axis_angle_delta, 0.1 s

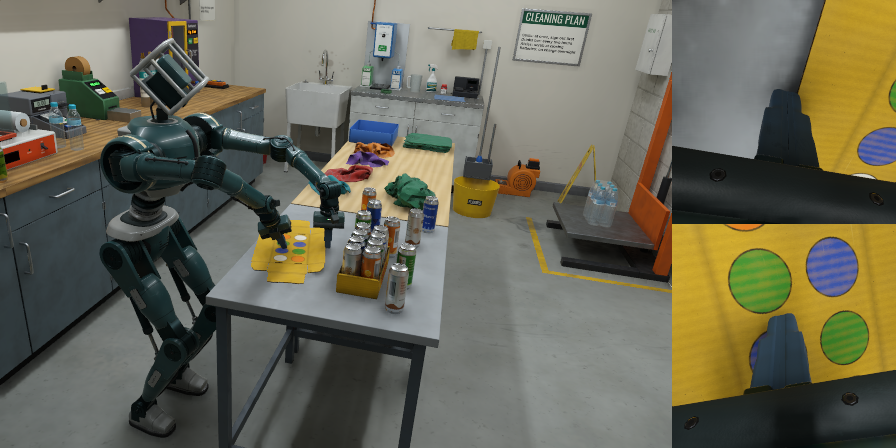R 459 70 837, 20 45 -87, 90 28 35, 0. L 608 129 844, 2 -1 -100, -95 -31 -2, 0. Base. Camera 1101 -1555 1659, -25 89 -39, 95 29 7

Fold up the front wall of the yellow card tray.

right position: 0.1 0.0 -1.1; rotation: -0.80 0.58 -0.18 0.5; gripper: 0.0
left position: -0.9 -0.4 1.4; rotation: -0.23 0.96 -0.14 1.2; gripper: 0.5
base: 0.0 0.0 0.0
